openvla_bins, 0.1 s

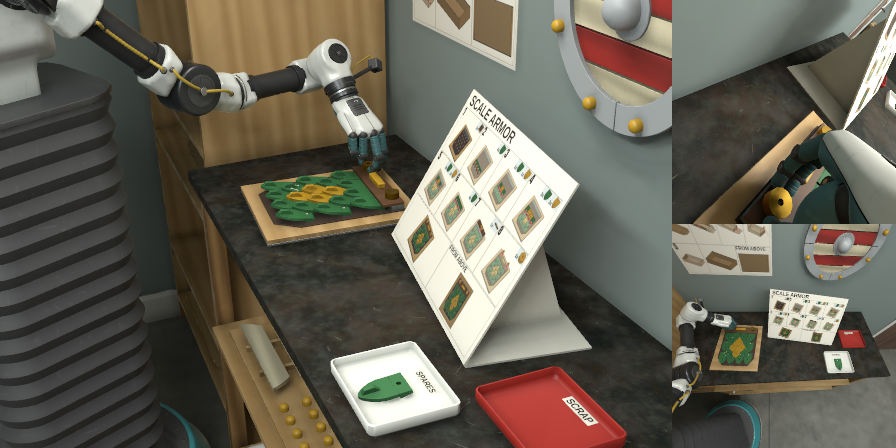R 67 -125 1829, 5 89 45, 56 35 -75, 25, tips 15 26 124, 23 66 125, 6 66 125, -10 40 66, -21 39 60. Base. Camera 748, -4 -90 -44

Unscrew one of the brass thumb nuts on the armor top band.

128 128 128 128 133 131 58 128 127 128 128 127 128 128 126 128 128 128 128 128 128 128 128 128 128
